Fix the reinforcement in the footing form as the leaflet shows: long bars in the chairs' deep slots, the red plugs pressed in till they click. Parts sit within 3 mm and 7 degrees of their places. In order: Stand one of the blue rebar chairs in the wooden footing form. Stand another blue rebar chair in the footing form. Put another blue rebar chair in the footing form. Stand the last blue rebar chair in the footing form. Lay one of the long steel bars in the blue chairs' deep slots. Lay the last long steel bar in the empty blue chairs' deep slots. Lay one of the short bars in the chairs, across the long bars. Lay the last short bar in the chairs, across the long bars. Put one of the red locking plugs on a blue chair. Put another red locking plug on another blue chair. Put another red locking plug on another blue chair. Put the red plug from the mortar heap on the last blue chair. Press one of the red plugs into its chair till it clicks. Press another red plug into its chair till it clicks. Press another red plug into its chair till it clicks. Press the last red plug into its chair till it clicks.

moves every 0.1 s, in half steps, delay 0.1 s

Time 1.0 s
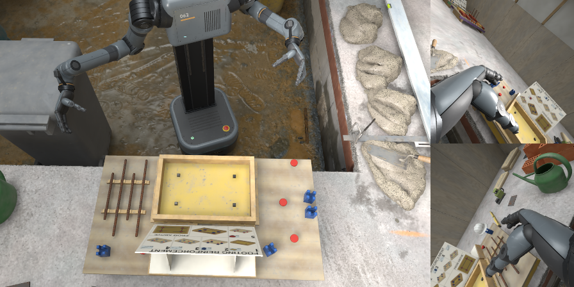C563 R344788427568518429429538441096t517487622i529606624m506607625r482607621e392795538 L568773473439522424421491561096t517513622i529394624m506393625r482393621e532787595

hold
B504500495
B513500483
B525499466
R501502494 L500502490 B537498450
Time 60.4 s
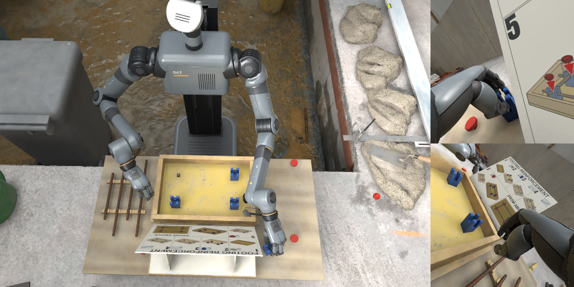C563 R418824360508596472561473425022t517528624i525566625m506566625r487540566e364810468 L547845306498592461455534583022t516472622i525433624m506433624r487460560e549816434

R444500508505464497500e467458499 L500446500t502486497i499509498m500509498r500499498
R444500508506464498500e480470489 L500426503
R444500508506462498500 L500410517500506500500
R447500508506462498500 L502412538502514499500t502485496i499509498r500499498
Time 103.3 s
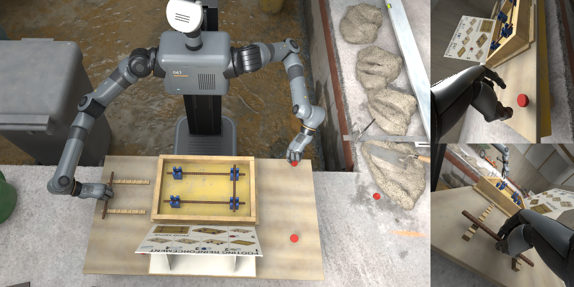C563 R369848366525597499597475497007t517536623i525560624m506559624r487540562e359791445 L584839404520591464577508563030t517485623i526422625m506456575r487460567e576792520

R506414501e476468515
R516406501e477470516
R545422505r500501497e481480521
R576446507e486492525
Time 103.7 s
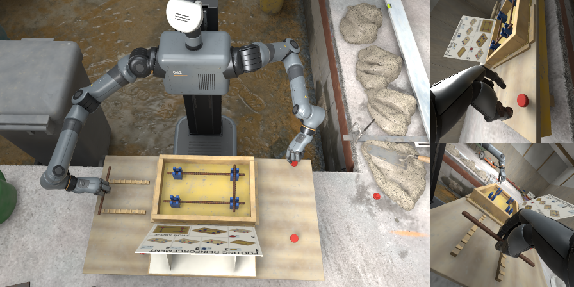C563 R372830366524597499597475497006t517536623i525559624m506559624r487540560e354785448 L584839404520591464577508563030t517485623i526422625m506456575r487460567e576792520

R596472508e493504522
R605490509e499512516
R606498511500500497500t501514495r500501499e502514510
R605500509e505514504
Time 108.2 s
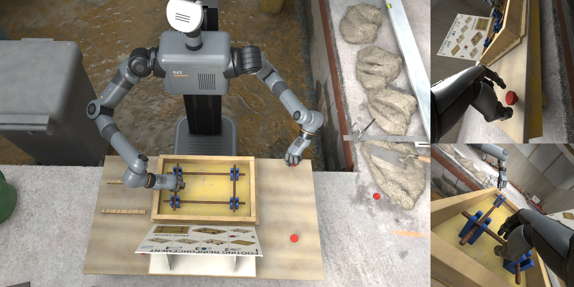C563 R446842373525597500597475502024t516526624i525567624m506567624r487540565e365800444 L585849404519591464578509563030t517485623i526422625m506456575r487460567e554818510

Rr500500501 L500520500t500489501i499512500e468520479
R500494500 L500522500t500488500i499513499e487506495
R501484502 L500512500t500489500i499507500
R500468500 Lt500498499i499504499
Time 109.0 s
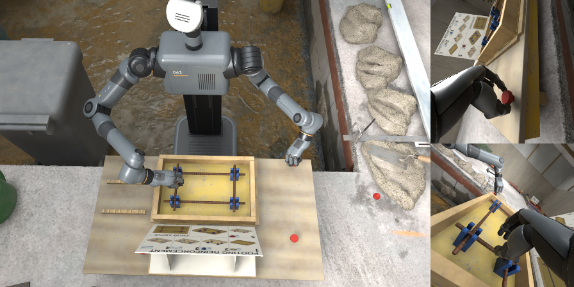C563 R446829373525597499597475502025t516526624i525567624m506567624r487540567e363797443 L584853404519591464578508563015t516477624i525433625m506456573r487460565e547823505

R447430501486506505500 Lm500500497r500500497
R422456501480508507500 L501496502m500500497
R405480501479510508500 L501482502t505480495m500500497r500500497
R401496502477512509500e457466574 L495464496
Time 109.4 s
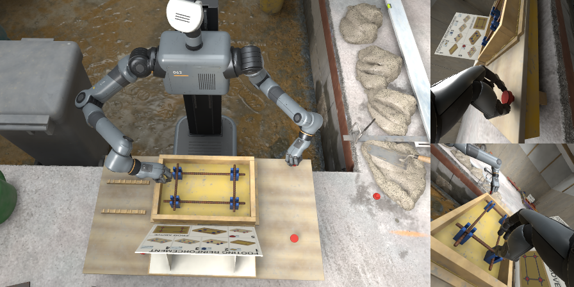C563 R433815372521597487598479499025t516526624i525567624m506567624r487540567e356790449 L585852404519591464577508563015t515476623i525434625m506456569r487460562e547823505

R401502502475512510500 L488444489500502500500m500500497r500500497
R408504501477512509500 L473432475500506500500
R420504500481510508500 L454432456500510500500m500500497r500499498
R437506501486508508500 L436438445500514500500
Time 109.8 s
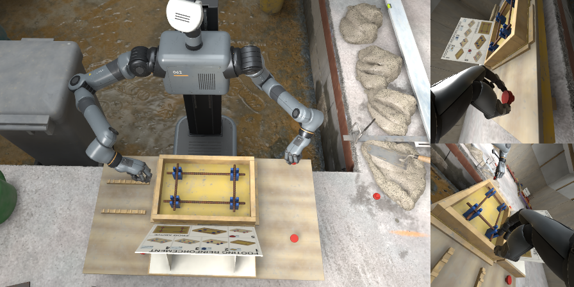C563 R412816372513594468599484494025t516526624i525567624m506567624r487540567e348783465 L580840400518591464579508560015t515477624i525434625m506456566r487460559e550823503

R458510500489506505500 L426444440500516500500
R477508499 L419452447500516500500m500499498r500499499e518508446
L410458459498520501500
L403470473498522501500
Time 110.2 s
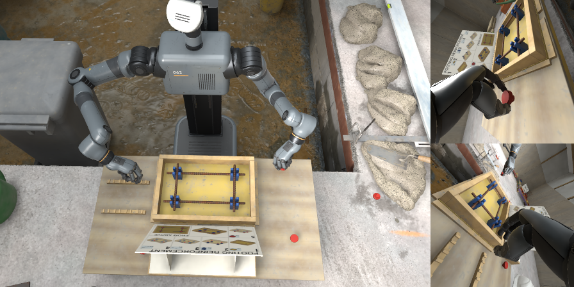C563 R404817372509592462599487491025t516526624i525567624m506567624r487540567e347782472 L563828388514591462586508550015t515477624i525434625m506455564r487458557e556824492

L396482485500524500500
L392490496500524500500e492506481
L392496503500524503500e487508485
L400500504500522503500e482510485
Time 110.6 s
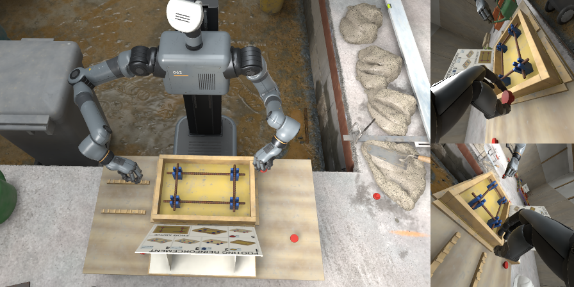C563 R404817372509592462599487491025t516526624i525567624m506567624r487540567e347782472 L540824385507591460594508534016t515477624i525434625m506455563r487458557e557825486

L419500503498520501500e430528471
R500500500 L432500504500516500500e377540457
L431498502501516502500e380528462
L415498504500520500500t506480494r500499499e437510476
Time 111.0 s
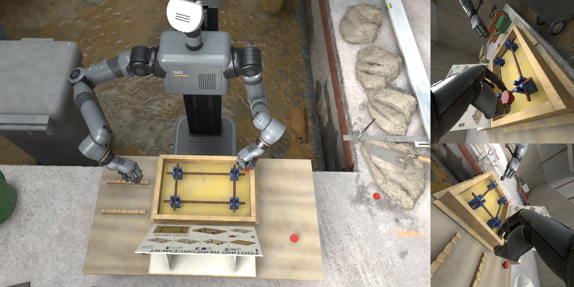C563 R404817372509592462599487491025t516526624i525567624m506567624r487540567e347782472 L522825386501591459597509521016t515477624i525434625m506455563r487458557e542830480

L400498504500522500500e511500488
L394500506500524500500e552494483
L394502506501524502500e536494472
L391502506501524502500e508498463
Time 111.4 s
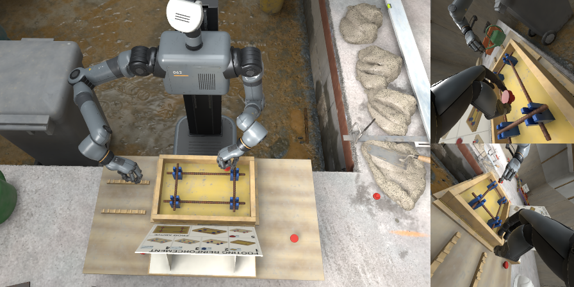C563 R404817372509592462599487491025t516526624i525567624m506567624r487540567e347782472 L501824387494591460600508504016t517477623i525433625m506455563r486457556e540831476

L389500505501526502500e499498454
L390500504498526501500e504494446
L393500505498524501500e492494444
L393500505501524502500e480492441
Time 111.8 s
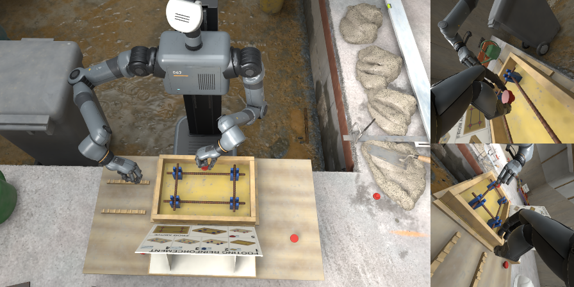C563 R404817372509592462599487491025t516526624i525567624m506567624r487540567e347782472 L476824388487591461599508486016t517477623i525433625m506455563r486457556e541830465

L393500505501524502500e489486432
L403502505500522503500e488484438
L419506503500520503500e491484445
L443510503501514502500e502484457
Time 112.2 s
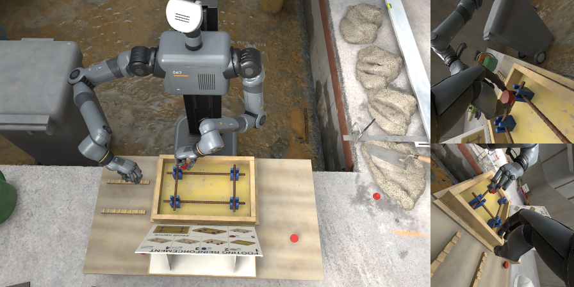C563 R404817372509592462599487491025t516526624i525567624m506567624r487540567e347782472 L454825389481591464595508469016t517477623i525433625m506455563r486457556e537828452

L471512501501506502500e507490478
L487510499
L497506500
Lt503480495
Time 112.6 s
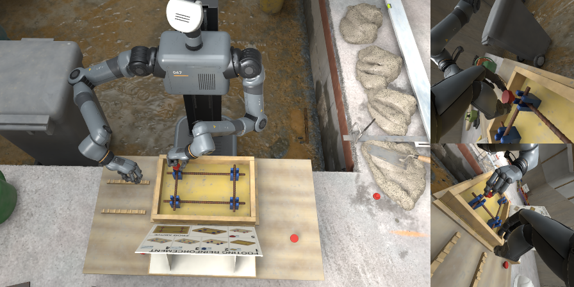C563 R404817372509592462599487491025t516526624i525567624m506567624r487540567e347782472 L448827389479591466593509465016t517477623i525433625m506455563r486457556e537825446

hold
hold
hold
L499508498
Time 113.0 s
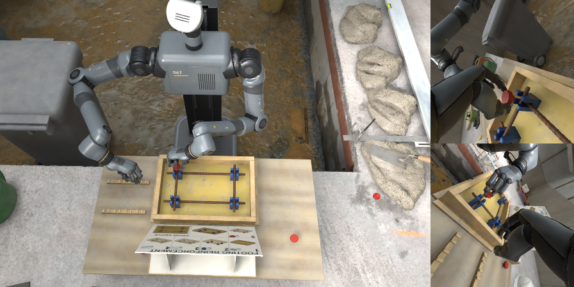C563 R404817372509592462599487491025t516526624i525567624m506567624r487540567e347782472 L448827389478591466593509465016t516477623i525433625m506455563r486457556e538826446

L497518495497500500500
L497522495
L499522498
L500520500
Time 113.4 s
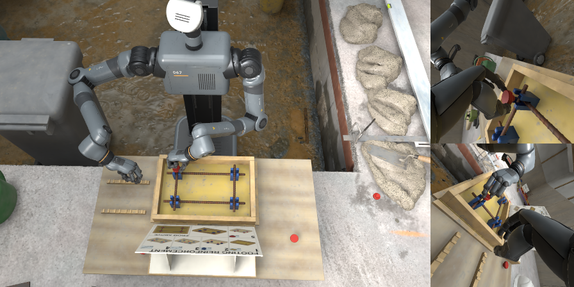C563 R404817372509592462599487491025t516526624i525567624m506567624r487540567e347782472 L447831388478591465593508465016t516477623i525433625m506455563r486457556e538826447

L500518500
L500510500
L500506500
hold
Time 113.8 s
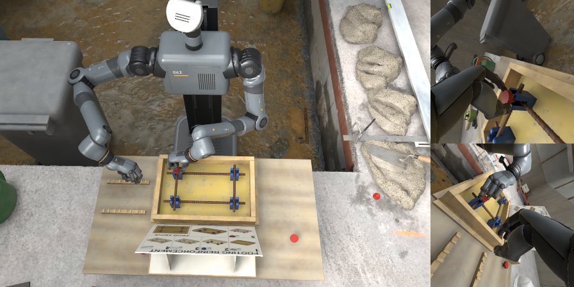C563 R404817372509592462599487491025t516526624i525567624m506567624r487540567e347782472 L447834388478591465593508465016t516477623i525433625m506455563r486457556e539826448

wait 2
Rt500499500i500502501
Rt500491502i501511503m500493496
Rt500477502i502525503m500482479
Rt500467499i503532499m500476460
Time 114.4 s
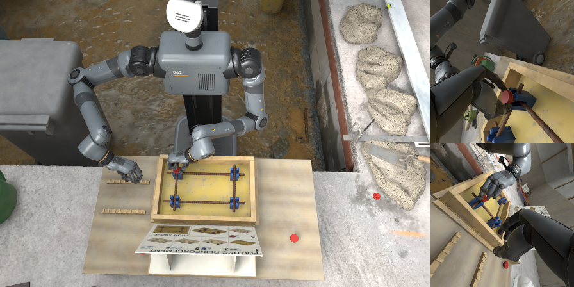C563 R404817372509592462599487491030t516522625i526574627m506564622r487540567e347782472 L447834388478591465593508465016t516477623i525433625m506455563r486457556e539826448

Rt501469496i503527496m500485459
Rm500495472
Rt500491498m500500488
Rm500500496
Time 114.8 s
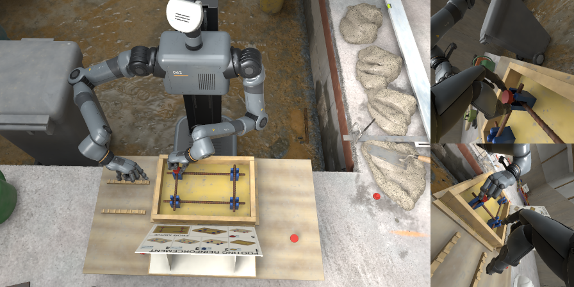C563 R404817372509592462599487491069t517489622i529605624m506544578r487540567e347782472 L447834388478591465593508465016t516477623i525433625m506455563r486457556e539826448

Rt500499500
Rm500500499
Rt500503501i500497501 Lt503486497i499515496
R501500494502504499500t500508502i499491502 Lt501496499i500504499
R502502486503510498500t500511501i499489501 L500498500t500501500i500499500
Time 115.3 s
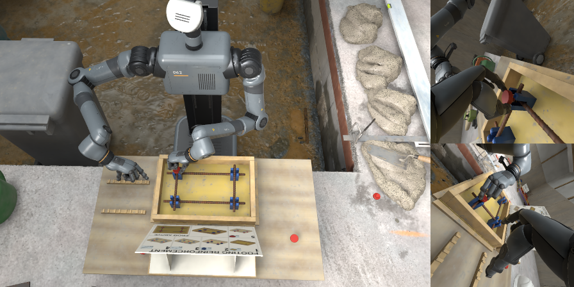C563 R404817372509592462599487491071t517487622i529605624m506544575r487540567e347782472 L447834388478591465593508465016t516477623i525433625m506455563r486457556e539826448

R504502475507518495500t500510501i499488500 Lt500501500i500499500
R505504465509524491500t500511500i499490500 Lt500502500i500498500
R506504457510530490500t500512500i499489500 Lt500502500i500498500
R507504451512534489500t500512500i499488500 L500496500t500506500i500493500m500501502r500501502
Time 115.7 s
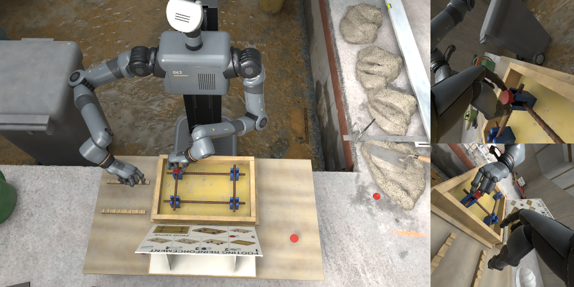C563 R405818367508594465596484479051t517500624i528591625m506544575r487540567e348783469 L447834388479591465593508465019t516479623i526431625m506455563r486457556e539826448

R509504450512534489500t500507500i500495500 L502486499t501507500i501492500m500501506r500502506
R508506448513534491500t500505500i500496500m500500499r500500499 L504470499t500501500i500497499m500502507r500502507
R506506449513534491500t500501500i500498500m500499500r500501500 L511452495501498502500t500502500i500496499m500501507r500502507
R507504451512534489500t500502500i500497500m500500501r500500501 L527446486500492500500t500501500i500498500m500500506r500501505e498494487
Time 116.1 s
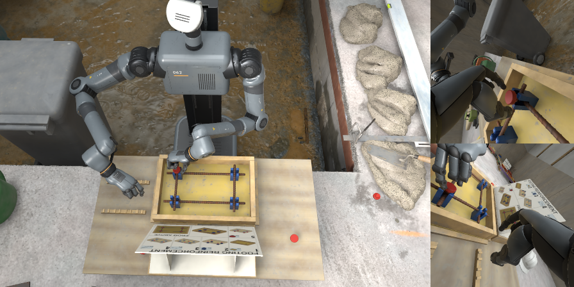C563 R406819356507596473586480453035t517511624i527581625m506544575r487540566e350785461 L448831388478591464593508465028t517484623i526424625m506456568r487459561e538826447

R507504451512536489500t500502500m500500501r500500501 L556464468500482500500e513498501
R506504449512536489500t500501500i500497500 L581486455500474500500m500499503r500500502e529502516
R508504448512534489500t500509499i499489498m500500497r500500498 L595498448500470500500e535502522
R509504450513534491500t500502500i500499500m500500499r500500499 L596500445500470500500e532500521
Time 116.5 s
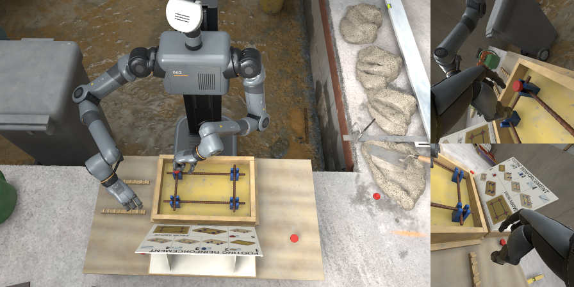C563 R408820346510598481569479431032t517513624i526578625m506544575r487540567e354788453 L459823382482591462597509476029t517485623i526422625m506456574r487460566e541825447

R507506451513536491500i500502500 L594502446500470500500e529498516
R506506449512536489500m500500501r500500501 L592502447502470499500e525498514
R506506449512534489500i500503500m500500501 L592500447500470497500
R506504449511534492500 L594500446499470498500
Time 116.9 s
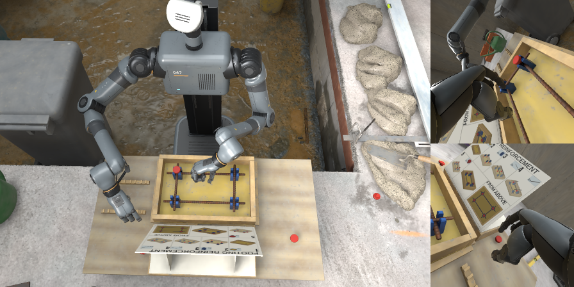C563 R409821335514598488547483413028t517515624i526577625m506544574r487540566e360792444 L480823370491591460600509498029t517485623i526422625m506456575r487460567e548825451

R507506451511534492500 L594500446500470500500
R507506451512534489500 L594500446500470500500
R504506451512536489500 L592500447499468498500e510496498
R504504451513536491500 L591500445499468498500e508496494
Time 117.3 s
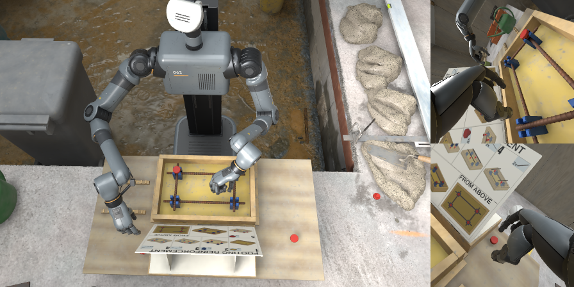C563 R411823324519598494522489403029t517515624i526578625m506544575r487540567e367793434 L501823358500591459597509521029t517485623i526422625m506456575r487460567e553823451

R504504451513534491500 L591498445500470500500e510492490
R506508449513534491500 L594498446500470500500e512488486
R507518451513534491500 L594500446499470498500e513488484
R505532455510532490500 L594500446499470498500e512488479
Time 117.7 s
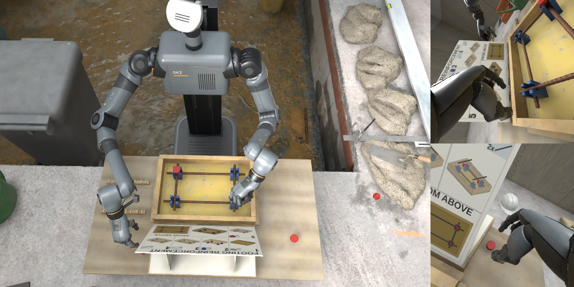C563 R412824313526597498496500400030t517515624i526578625m506544575r487540567e377792425 L521823347510591461590509543029t517485623i526422625m506456575r487460567e555822449

R503554469505524494500 L593500444499470498500e510484476
R500568483503514498500 L593500444500470500500
R500558493 L592498447499470498500
R500538497 L592500447499470498500
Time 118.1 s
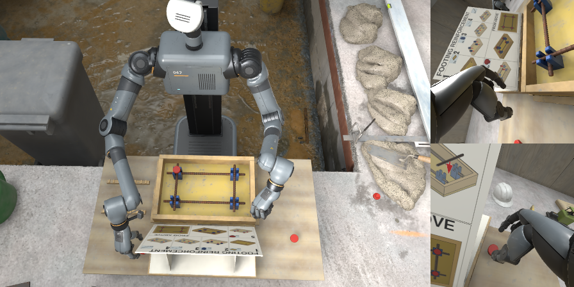C563 R413835306531595499478507403030t517515624i526578625m506544575r487540567e386793419 L542823335518591464578509562029t517485623i526422625m506456575r487460567e557818444

R500518500 L594500446499470498500
L594502446499470498500
R500502500 L588518448500470500500
R500500500 L575538454499474498500
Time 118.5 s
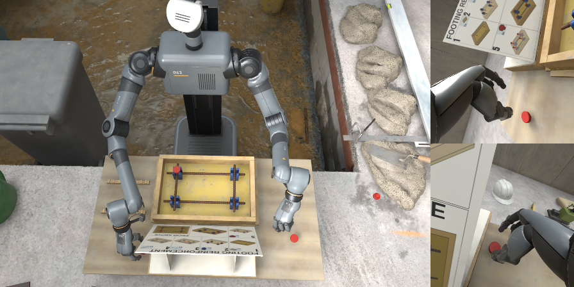C563 R413840305530595499478506403030t517515624i526578625m506544575r487540567e387794419 L563823323526591469563508578029t517485623i526422625m506456575r487460567e560813437

L550558470499484498500
L524566485499492498500
L507554495
L500536500
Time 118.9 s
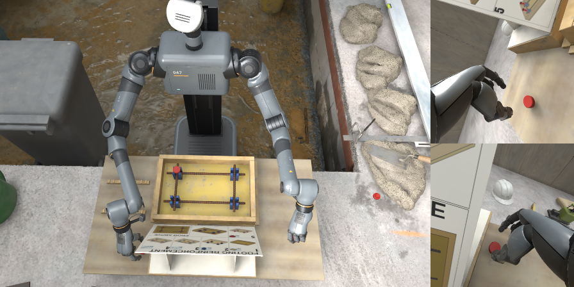C563 R413840305530595499478506403030t517515624i526578625m506544575r487540567e387794419 L575834316530592473551508585029t517485623i526422625m506456575r487460567e559811433

L498518501
L498508501
hold
hold
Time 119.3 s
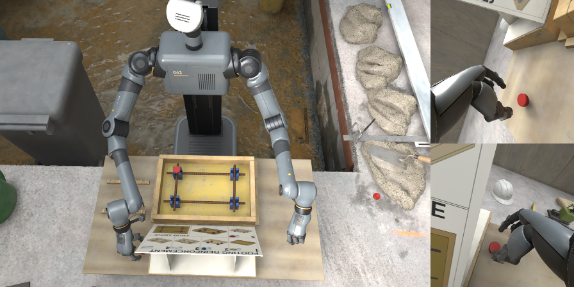C563 R413840305530595499478506403030t517515624i526578625m506544575r487540567e387794419 L575839316531591473551508586029t517485623i526422625m506456575r487460567e558812434

R500502500
R500512503
R500526503
R500542503
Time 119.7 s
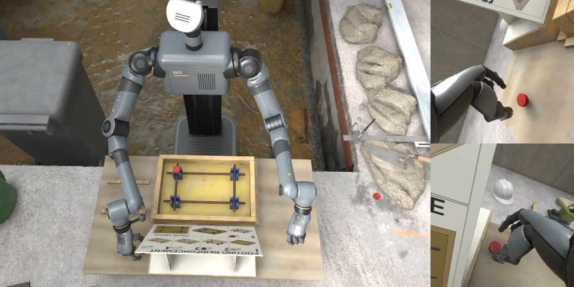C563 R413842306530595499478506403030t517515624i526578625m506544575r487540567e388795419 L575840316531591473551508585029t517485623i526422625m506456575r487460567e558812434

R500552500t500503500i500497500
R500546500499502498500t499509500i499492500
R500532500t500512500i499488500
R498516501500500500500t500512500i499488500
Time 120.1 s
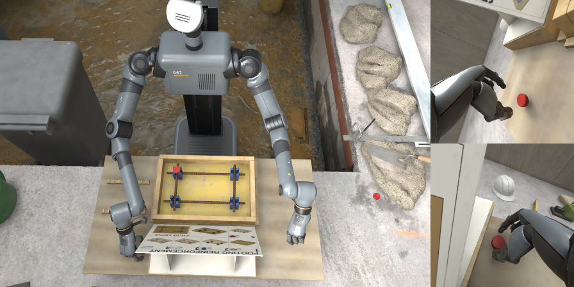C563 R413851306531595499477506403022t517520624i526573625m506544575r487540567e390797419 L575840316531591473551508585029t517485623i526422625m506456575r487460567e558812434

R498504501t501503499i500497499
Rt501508498i500492498m500500498r500500498
Rt502515496i499485495m500500497r500500497
Rt502518495i499482494
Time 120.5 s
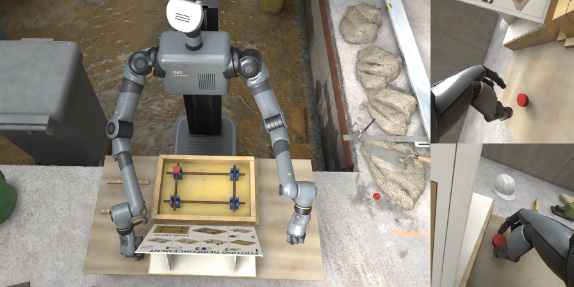C563 R413853306531595499477506403016t517524623i526569625m506544574r487540566e391797419 L575840316531591473551508585029t517485623i526422625m506456575r487460567e558812434

Rt502519495i499481494m500500497r500500497
Rm500500497r500500497
R500498500m500500497
R500488500t504519495m500500497r500500497
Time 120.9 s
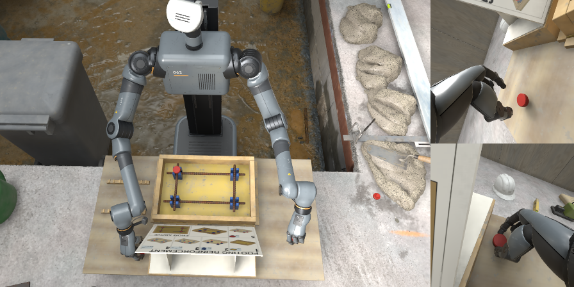C563 R413853306531595499477506403014t515525623i525568624m506544570r487540562e391798419 L575840316531591473551508585029t517485623i526422625m506456575r487460567e558812434

R500472500
R500448500m500500497r500500497
R500428500
R502410503t505519495m500500497r500501498e472476498
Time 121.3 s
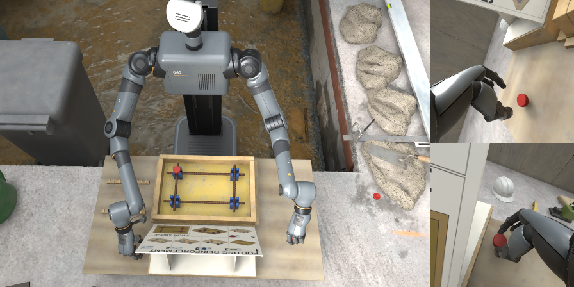C563 R413845306531595499477506403014t515525623i525568624m506544567r487540559e389797420 L575840316531591473551508585029t517485623i526422625m506456575r487460567e558812434

R501402512e465474503
R502416540
R502440572502500499500m500501498r500501499
R501470595
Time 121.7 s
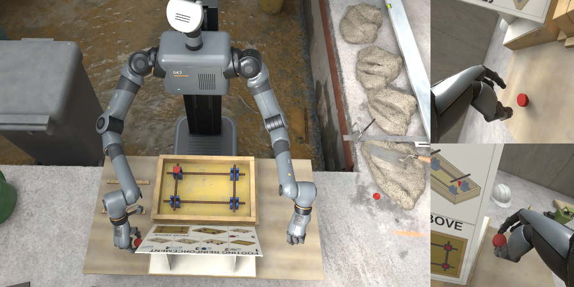C563 R413826312531595499477506403014t515525623i525568624m506544565r487541558e381793422 L575840316531591473551508585029t517485623i526422625m506456575r487460567e558812434

R505490604
R516502606
R529502604
R548502596e476520553
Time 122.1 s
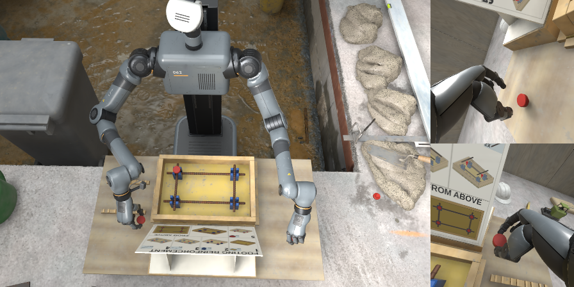C563 R415823334531595498477506403015t515525623i525568624m506545563r487542557e370799437 L575840316531591473551508585029t517485623i526422625m506456575r487460567e558812434

R566502583e491518536 L500500500
R585502565e511520512
R596502550
R590504537
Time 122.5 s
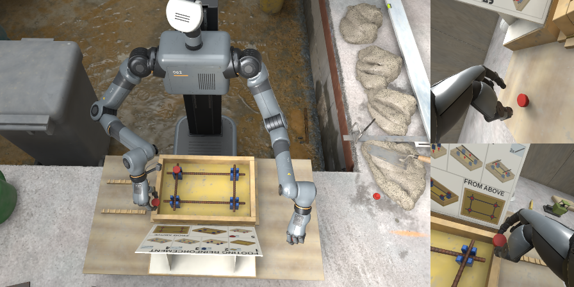C563 R430823350531595498477506403015t515525623i525568624m506545563r487542557e368803445 L575839316531591473551508585029t517485623i526422625m506456575r487460567e558812434

R575510530
R548516520
R527516510
R511512505
